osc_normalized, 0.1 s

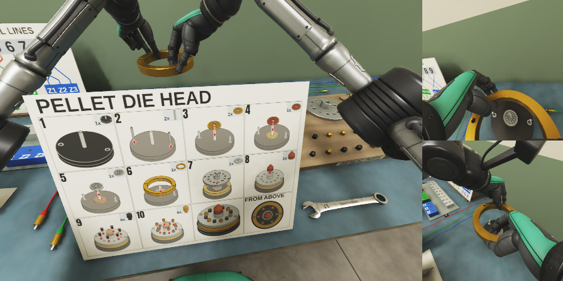R 594 46 219, -23 39 -89, 86 51 0, 13, tips 14 32 124, 20 61 126, 7 60 125, -10 43 56, -22 42 51. L 712 121 215, 28 -30 -91, -85 -51 -9, 12, tips 15 -32 123, 23 -60 125, 3 -58 125, -10 -43 56, -22 -42 51. Base. Head -5 36. Camera 161 -7 379, 69 -7 -72, -8 -100 1

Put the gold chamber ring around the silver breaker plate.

[-0.001, -0.002, -0.056, 0.000, 0.000, 0.000, 1.00, 0.000, 0.000, 0.000, 0.000, 0.000, 0.000, 0.000, 0.000, 0.000, 0.000, 0.000, 0.000, 0.000, 0.000, 0.000, -0.001, 0.001, -0.053, 0.000, 0.000, 0.000, 1.00, 0.000, 0.000, 0.000, 0.000, 0.000, 0.000, 0.000, 0.000, 0.000, 0.000, 0.000, 0.000, 0.000, 0.000, 0.000, 0.000, 0.000, 0.000, 0.000, 0.000]
